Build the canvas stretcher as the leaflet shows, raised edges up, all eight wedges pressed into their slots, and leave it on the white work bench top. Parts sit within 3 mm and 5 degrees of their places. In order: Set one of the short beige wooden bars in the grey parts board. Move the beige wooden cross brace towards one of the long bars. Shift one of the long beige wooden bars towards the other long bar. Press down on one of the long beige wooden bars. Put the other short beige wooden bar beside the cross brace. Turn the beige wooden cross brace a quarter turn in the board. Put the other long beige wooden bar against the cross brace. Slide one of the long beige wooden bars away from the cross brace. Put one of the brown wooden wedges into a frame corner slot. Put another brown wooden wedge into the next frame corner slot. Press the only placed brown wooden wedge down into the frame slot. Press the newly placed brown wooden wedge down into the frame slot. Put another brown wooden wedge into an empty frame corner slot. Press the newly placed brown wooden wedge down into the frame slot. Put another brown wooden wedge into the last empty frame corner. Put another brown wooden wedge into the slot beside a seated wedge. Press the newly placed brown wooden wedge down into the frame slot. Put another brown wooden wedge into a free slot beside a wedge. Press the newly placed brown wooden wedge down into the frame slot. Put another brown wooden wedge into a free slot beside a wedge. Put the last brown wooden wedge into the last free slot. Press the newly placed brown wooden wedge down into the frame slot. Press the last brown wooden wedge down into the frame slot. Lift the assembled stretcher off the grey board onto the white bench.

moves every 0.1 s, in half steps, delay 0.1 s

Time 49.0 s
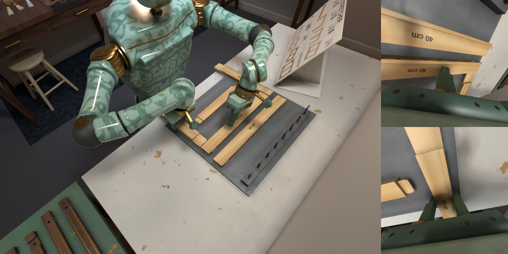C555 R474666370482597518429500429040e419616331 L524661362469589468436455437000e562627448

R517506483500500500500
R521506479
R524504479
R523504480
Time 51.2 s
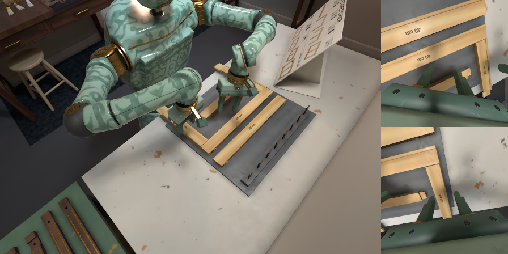C555 R484646353494600507430501429047e419604332 L521653376481596480403479490050e564614450

R506476472490500490500 L487498566509592469500
L485498565510590473500
R499498499 L487506558513580479500
L490514547513564485500
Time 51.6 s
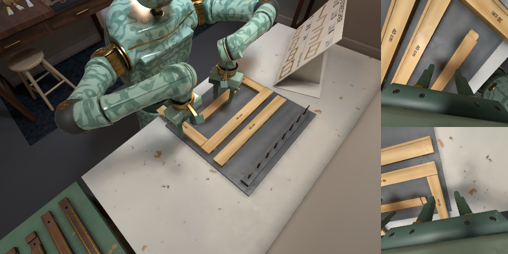C555 R484642347500600501430501429047e416601332 L519654389494600493414499551050e563604452

L493520527509540492500
L496522513504518496500
L497516506
hold
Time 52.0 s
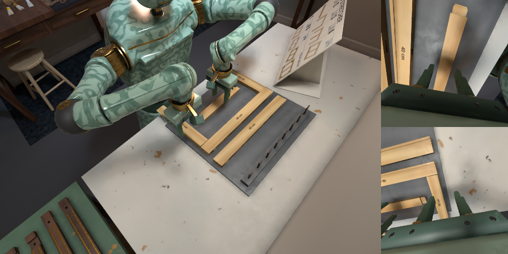C555 R484642347500600501430501429047e416601332 L517658394500600499429501571050e562601451

hold
L500498500
hold
hold
hold
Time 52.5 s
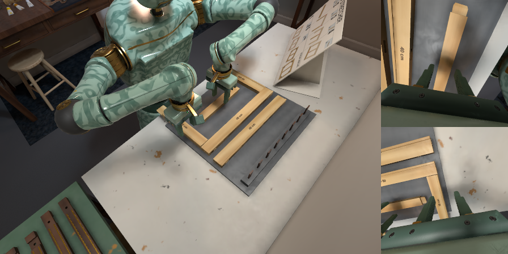C555 R484642347500600501430501429047e416601332 L517658394500600499429501571050e562601451

R517506509503500497500 L492506494
R541514516506500494460 L485514487
R569526525510500490460 L482524484
R593534532516502485460 L483530486500502500500
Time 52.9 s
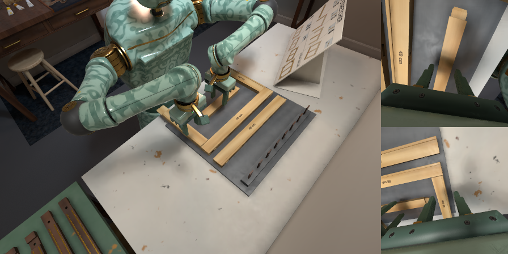C555 R490644349503600503430504429029e419602332 L515660392500600499429501571050e561602449

R607540538519502482486 L490530493
R607540538516502482500 L496526499
R587544532513500485500 L499516501
R562548523510500487500 L499506501499500501460
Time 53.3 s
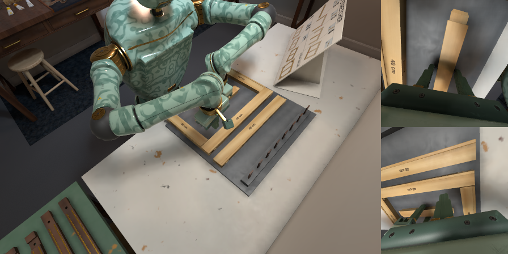C555 R511652356514598515431520431000e433611333 L514666391500600499430500571050e560606446

R534542512 L499500501500500500460
R514532506 L499498501500500500460
R501516501 L499498501500500500490
L499496501499500499490
